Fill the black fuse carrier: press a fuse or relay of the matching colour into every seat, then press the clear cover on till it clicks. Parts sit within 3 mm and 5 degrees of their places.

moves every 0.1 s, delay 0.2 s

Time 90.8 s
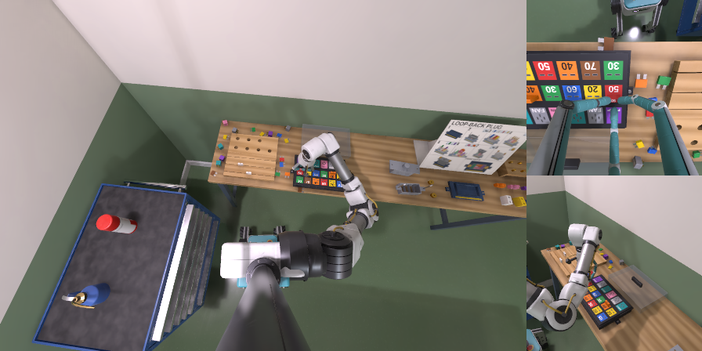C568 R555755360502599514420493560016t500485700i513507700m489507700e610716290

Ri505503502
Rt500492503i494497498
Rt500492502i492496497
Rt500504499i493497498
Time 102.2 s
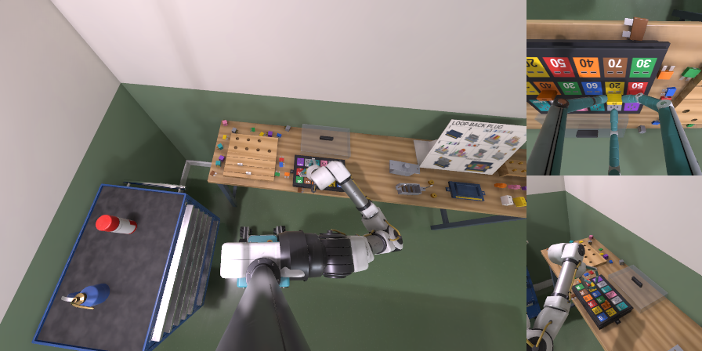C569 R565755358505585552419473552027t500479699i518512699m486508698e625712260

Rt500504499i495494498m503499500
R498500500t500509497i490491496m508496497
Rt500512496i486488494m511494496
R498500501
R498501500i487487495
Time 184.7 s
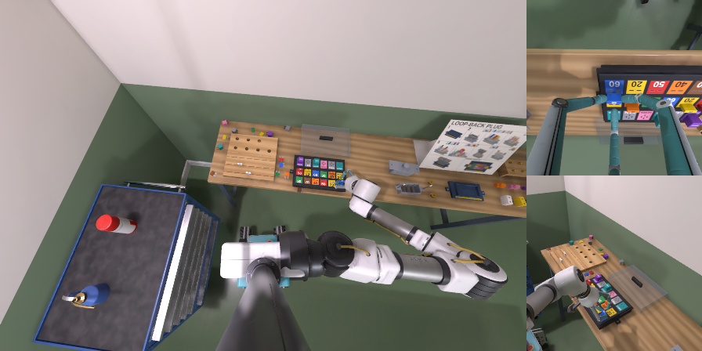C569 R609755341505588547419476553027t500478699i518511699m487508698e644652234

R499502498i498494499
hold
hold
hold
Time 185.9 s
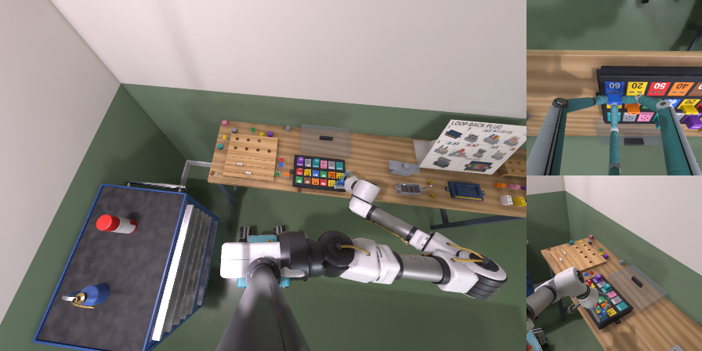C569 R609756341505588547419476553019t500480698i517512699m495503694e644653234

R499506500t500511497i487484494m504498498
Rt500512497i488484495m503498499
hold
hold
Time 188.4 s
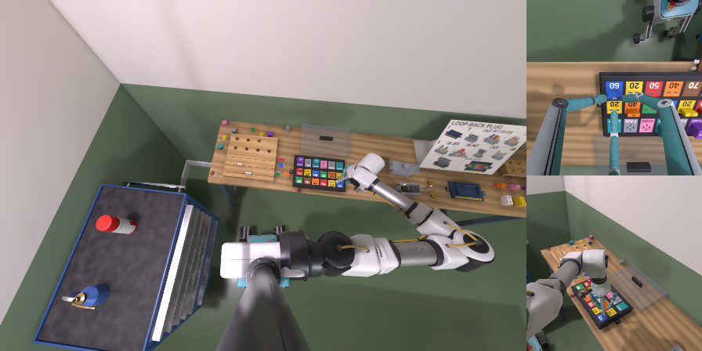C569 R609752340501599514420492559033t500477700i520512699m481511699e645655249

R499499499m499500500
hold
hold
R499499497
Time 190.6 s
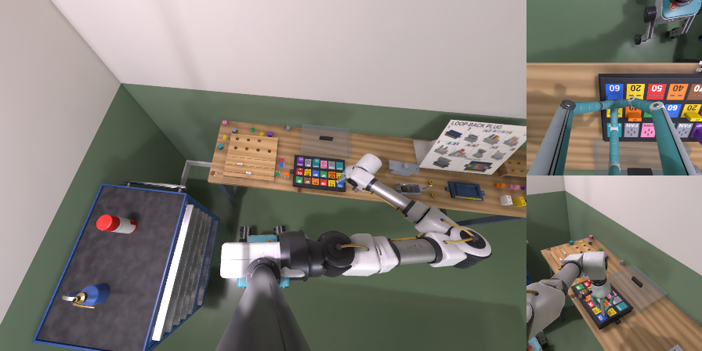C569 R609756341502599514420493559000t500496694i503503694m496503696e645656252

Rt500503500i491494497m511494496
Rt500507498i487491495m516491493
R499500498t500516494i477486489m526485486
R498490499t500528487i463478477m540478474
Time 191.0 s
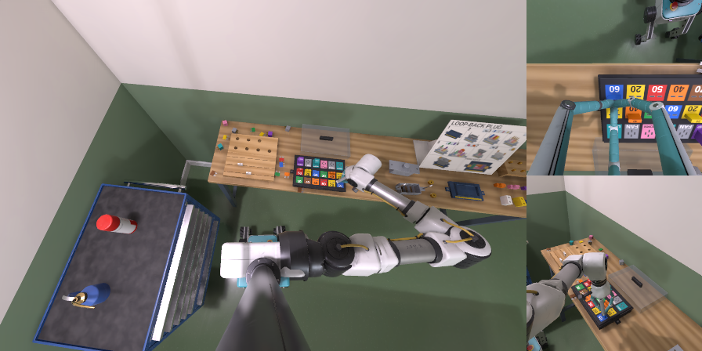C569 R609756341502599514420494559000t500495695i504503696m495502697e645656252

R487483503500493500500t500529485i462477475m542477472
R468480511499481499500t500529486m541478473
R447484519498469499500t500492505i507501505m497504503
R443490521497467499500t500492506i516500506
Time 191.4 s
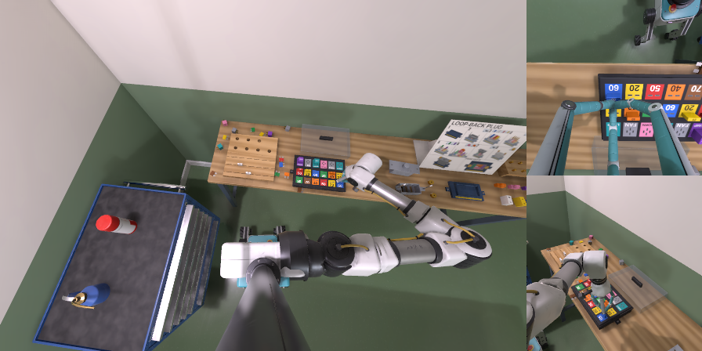C569 R607754341502599513418494557000t500497694i498505695m494499697e645656251

R459494516498476500500i524509511m486514508
Ri520506508
hold
Rt500497501i506496502m501505501
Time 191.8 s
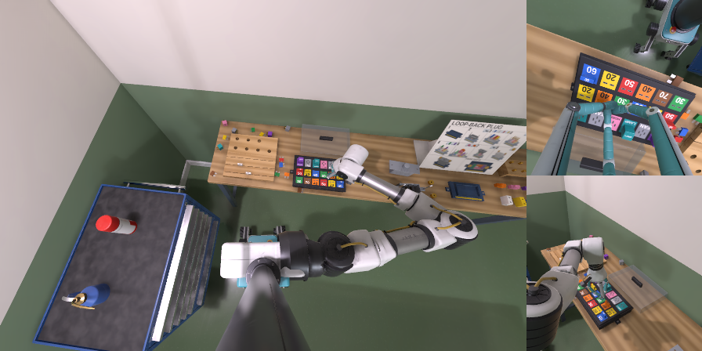C569 R592751346498599511404496527005t500494699i502508698m489496699e643659264

R499499499i503496500m503506500
R498496500500499500500
R495488500500497500500
R485481504500492500500
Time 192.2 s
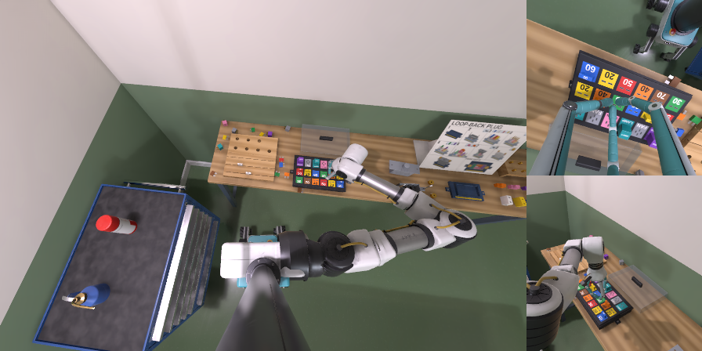C569 R591751346498599511404495526005t500491700i508504700m492504699e643659265

R465484512499480500500
R444492521498467500500
R427499528498456501500
R418502532499451502500e471512571
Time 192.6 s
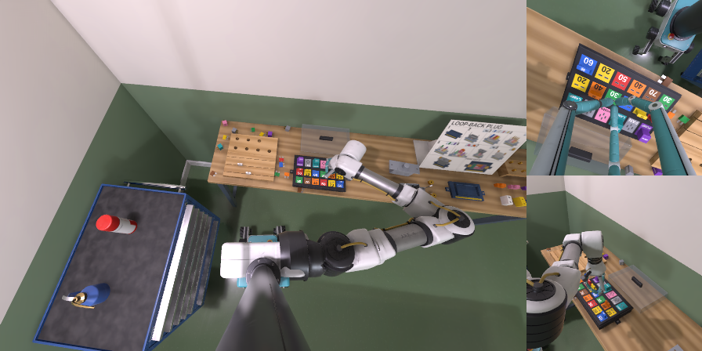C569 R582746350496599509401495509005t500491700i508504700m492504699e641660273

R415502532500449503500e466511571
R414502531501449503500e460509569
R415503531502449504500e456510566
R418503531503451505500e453509560
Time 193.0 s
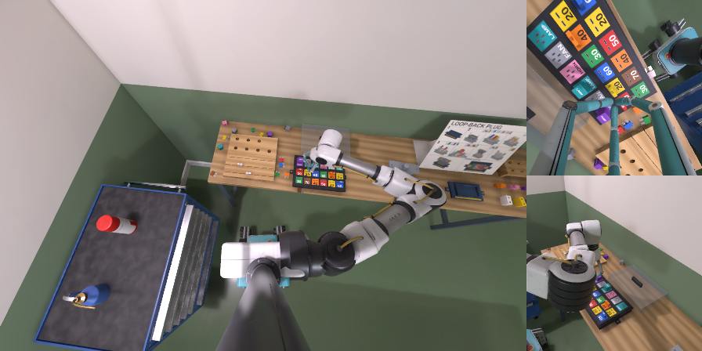C569 R559747359490599505408493461005t500491700i508504700m492505699e634663290

R427510527503457505500
R442515520503466504500
R464523512502479503500
R483524505502489502500
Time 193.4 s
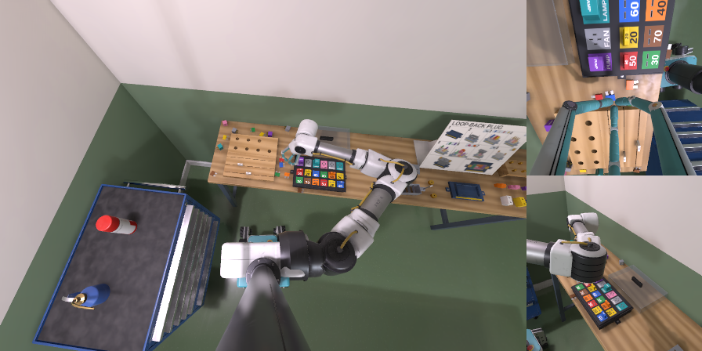C569 R532750369484599500445491417005t500491700i508504700m492505699e616667315

R495518501
hold
hold
hold
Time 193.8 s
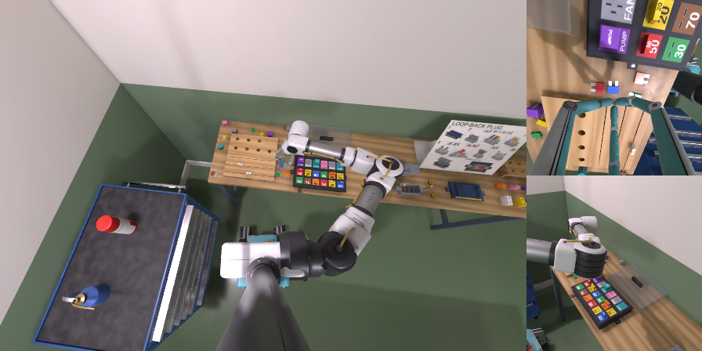C569 R527756370483598499454491412005t500491700i508504700m492505699e613670317

hold
R499508499
R499518499500501499500
R498527499
R498530499
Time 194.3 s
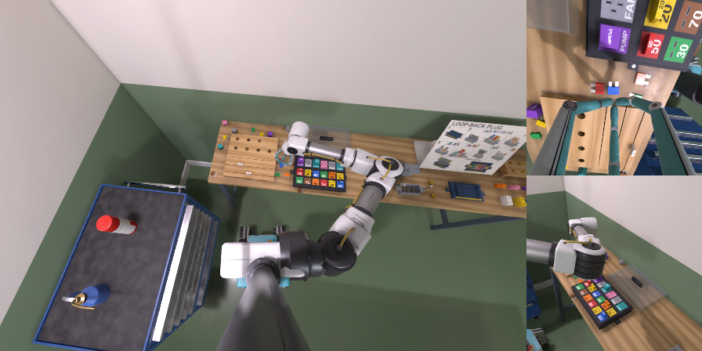C569 R527759371482598500453491412005t500491700i508504700m492505699e612672317

R498526499
R499519499
R502511497
R505504496
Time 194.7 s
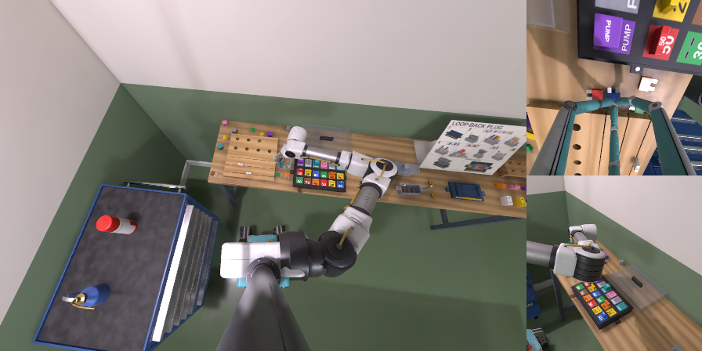C569 R527768371483599499453491412005t500491700i508504700m492505699e611676317

R508503494
R510502494
R511502494i502500501
R512502494t500497501
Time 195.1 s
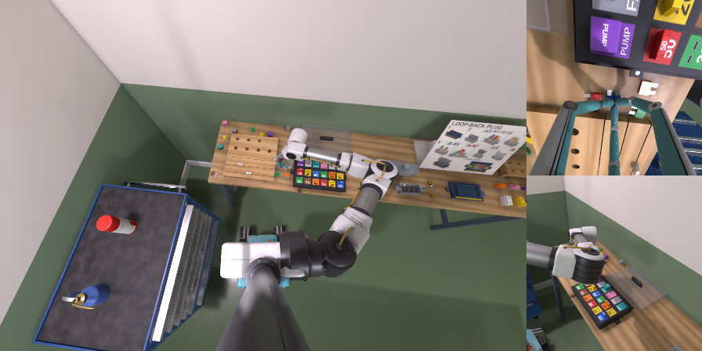C569 R529769370483599500453492412003t500493699i506504699m492505699e612677316

R512502493e510496492
R511502493t500496501i503501501
R511502493
R509502494
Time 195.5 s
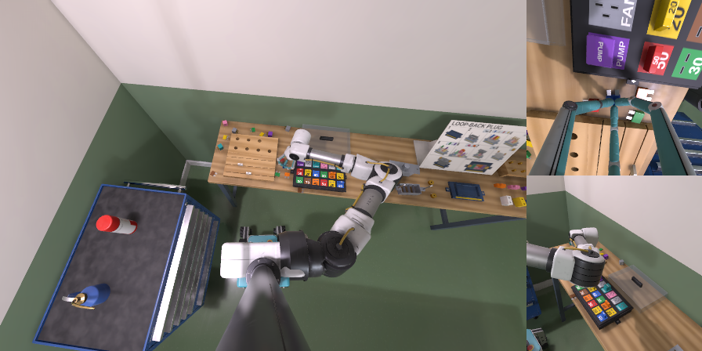C569 R533769369483599500453492412003t500492699i506504699m492505699e615675314

R507501496t500496502
R504499497i504501502
R501494498
R500490498
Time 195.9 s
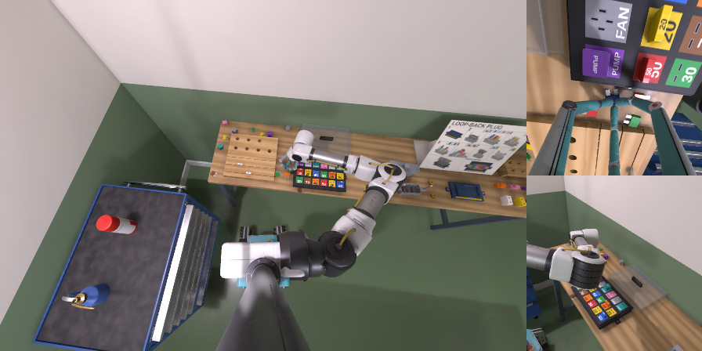C569 R536768368483599500453492412005t500491699i508504699m492505699e617675312

R500489498i502501501
Rt500502499i499500499
Ri498500499
R498498499t500502499
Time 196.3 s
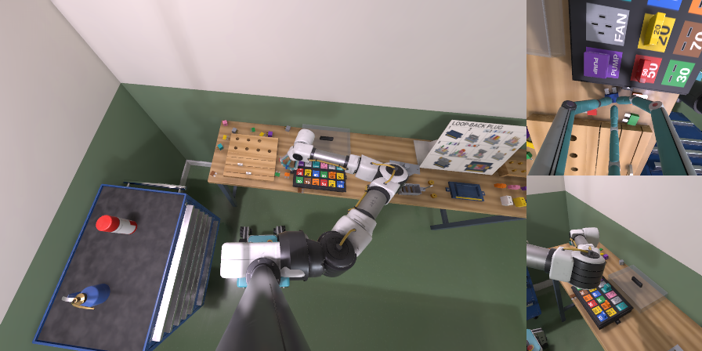C569 R536766367483599500453492412009t500489700i510505701m492505699e618673311

hold
Rt500501500
hold
hold
R499499500
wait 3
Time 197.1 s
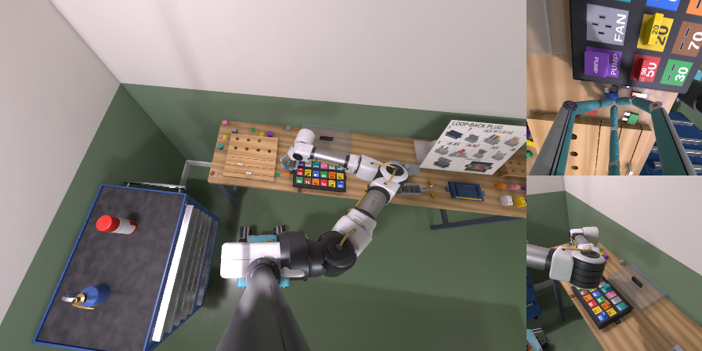C569 R536766367483599500453491412006t500491700i509505700m492505699e618673311

hold
R496487500t500494500i504502500m495503500
R493477500500501500500t500489500i509505500m490506500
R488477501500502500500t500485500i513507500m486508501
R486487500500502500500t500487500i512507500m488507501
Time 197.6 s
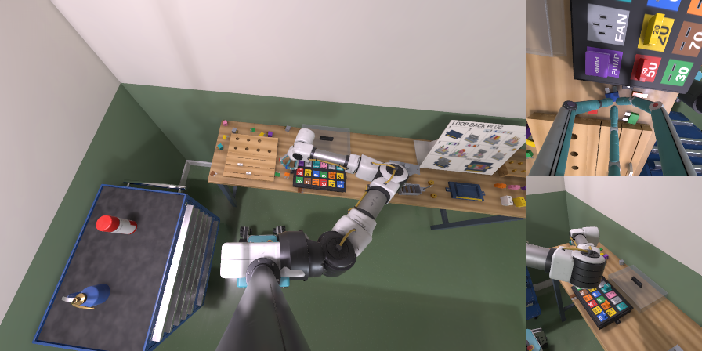C569 R535764367483599500453491412012t500487700i511506700m489506699e617672312

R488496501500502500500m493504500
hold
hold
hold
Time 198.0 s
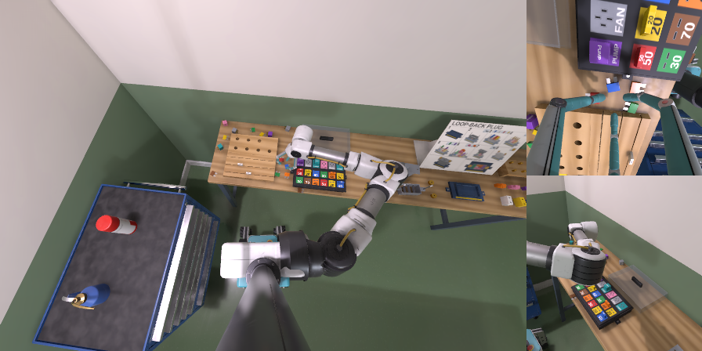C569 R532760368483599500451491413042t500472700i524514700m476514700e616672313

R500504498500495500500
R501511498500490500500
R502518498500485500500
R502522498501484500500
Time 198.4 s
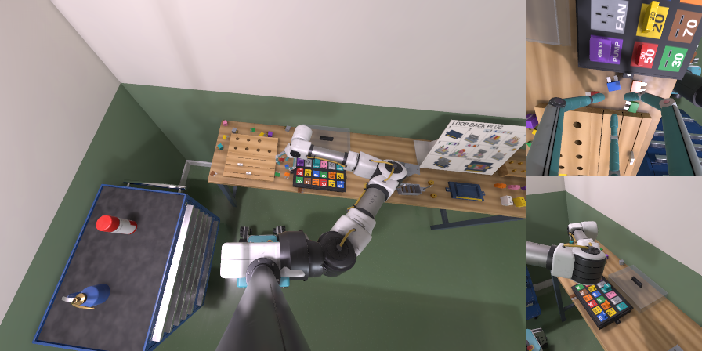C569 R532761368483599499454491412044t500472700i525514700m476514700e616672314

R501522498501487500500
R501520498
R500513498
hold
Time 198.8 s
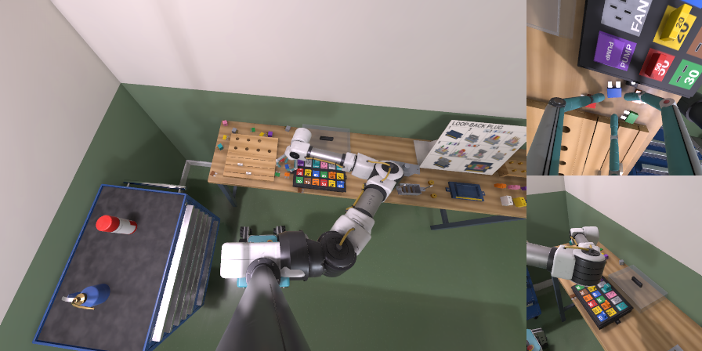C569 R532769367483599497468492406044t500472700i525514700m476514700e614675314

hold
hold
Rt500505500i496497500m504497500
hold
Rt500505500i496497500m504498500
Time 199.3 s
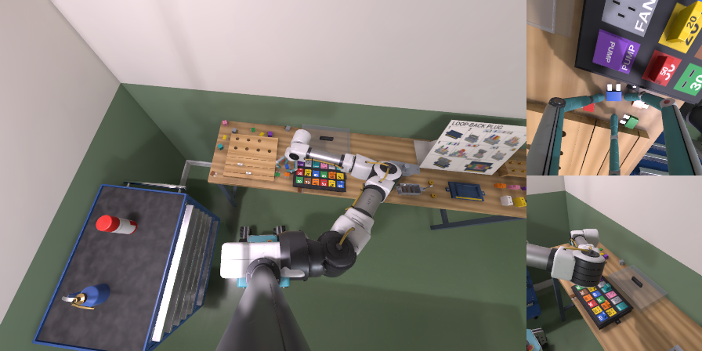C569 R533770368483599497469492405043t500472700i524514699m476514700e614676314

Rt500501500i500499500m501500500
Rt500505499i495497499m506497499
hold
Ri494497499
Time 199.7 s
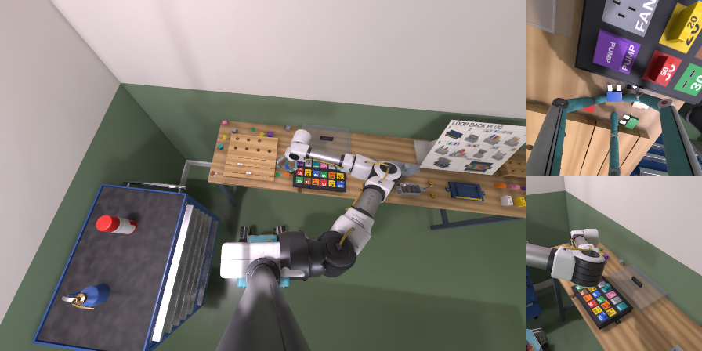C569 R533770368483599497469492405034t500477700i521512699m480512699e614676314

Rt500504499i495496499m503499499
Ri496495499m502499499
hold
hold
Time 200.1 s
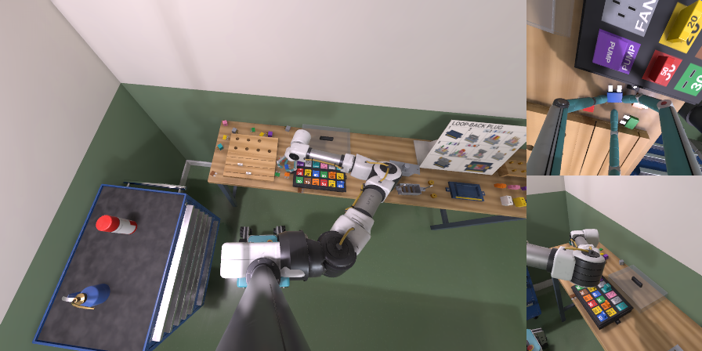C569 R533770368483599497469492405028t500479699i518513699m486508698e614676314

R499491499e503493499
R500483496500502502500
R504475487501509511500
R509473475501516520500t500504499i497494499
R513474465500521528500
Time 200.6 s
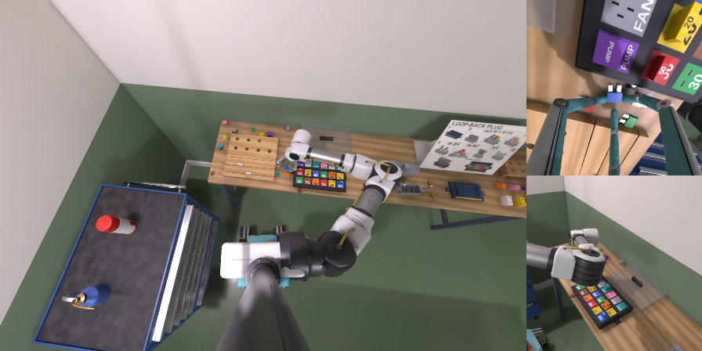C569 R533768367482598497468492406027t500479699i519512699m487508698e617674312

R514477462498522530500
R510487469497518525500
R507497479498512518500
R507503489499506510500
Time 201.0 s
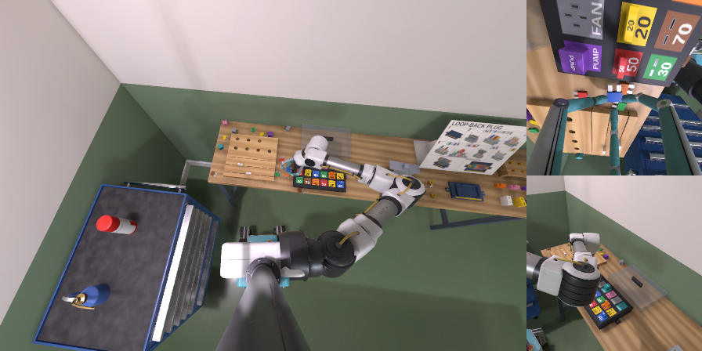C569 R534760359458591503453482413027t500479699i519512700m487508698e630673296

R509505494
R509502497499501500500
R507499498499500496500
R504494499499500492500
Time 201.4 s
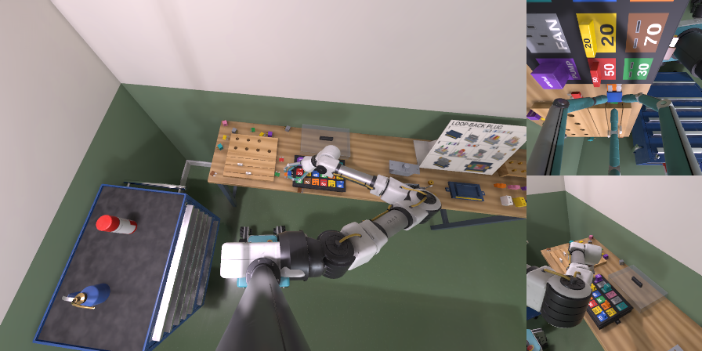C569 R536760354445583507448472419027t500479699i519512700m487508698e635671285

R502491499499499488500
R503490498498500485500
R505490498498500483500
R507492498498500481500
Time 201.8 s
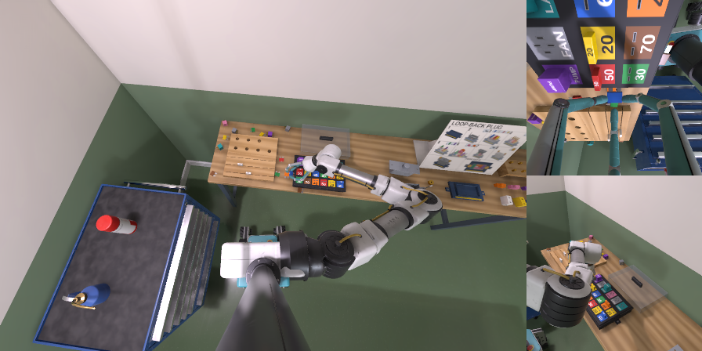C569 R539759354450587506446475419027t500479699i519512700m487508698e635671285

R507493498498500482500e491495520
R505496498499500486500
R503496499
R500490499500502496500
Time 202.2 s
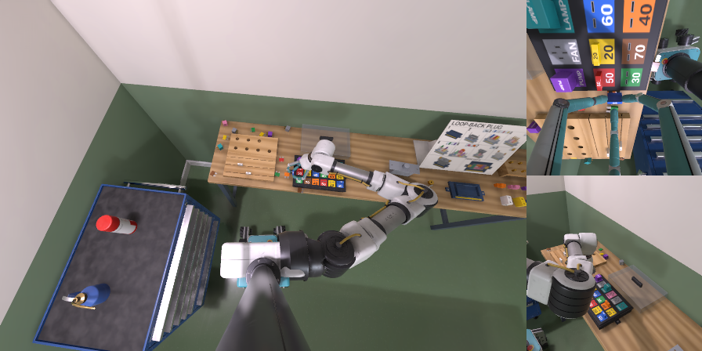C569 R542757353468595504442484420027t500479699i519512700m487508698e633670291

R500482499500507498500
R511478500502523497500
R525480500503540496500
R537482499506554497500
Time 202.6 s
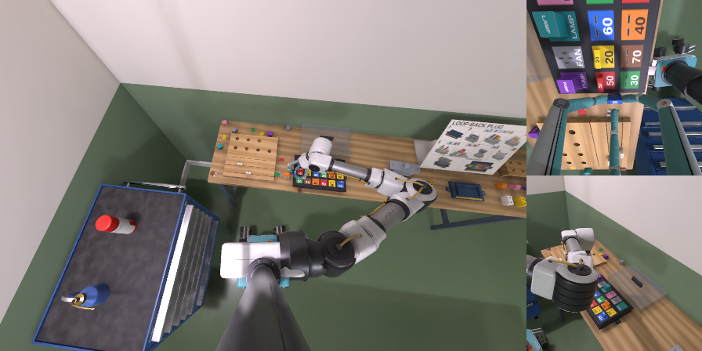C569 R544754353475597504439488421027t500479699i519512700m487508698e632668294

R542484498508560499500
R543484499510562502500
R540485499511559504500
R530488500510544504500
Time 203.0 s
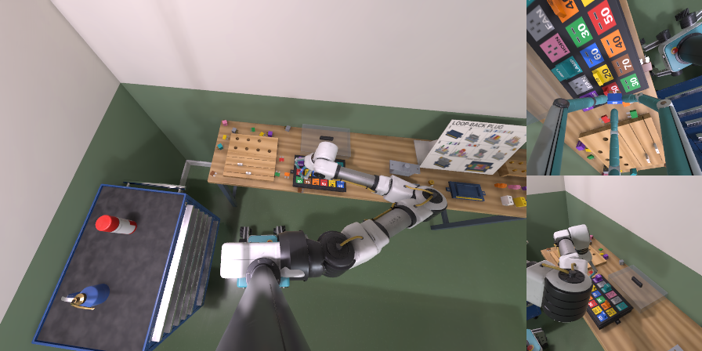C569 R554748354485597520408493461027t500479699i519512700m487508698e637666284

R517492499507527503500
R507496500504513502500
R503498499502507501500
R502499499501505501500
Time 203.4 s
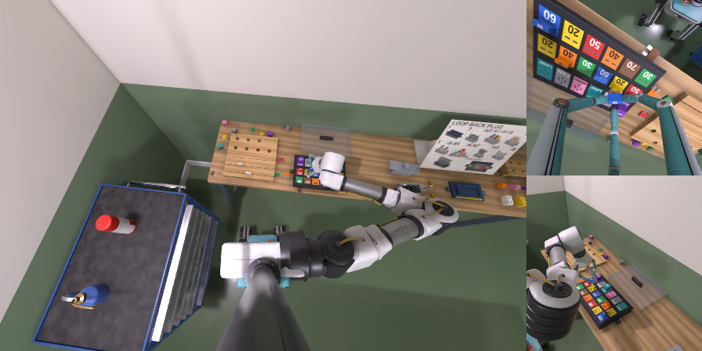C569 R566744356496593536402490515027t500479699i519512700m487508698e640665274

R502498499501505501500
R502498499501505501500
R502498499502505501500
R503498499502504500500
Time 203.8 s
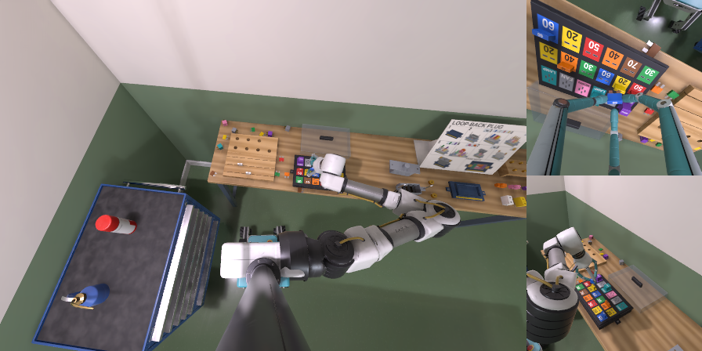C569 R567744356497593537403489520027t500479699i519512700m487508698e641665273

R503498499502504501500i495494498
R503498499501504501500
R502498499501505501500
R502498499502505501500
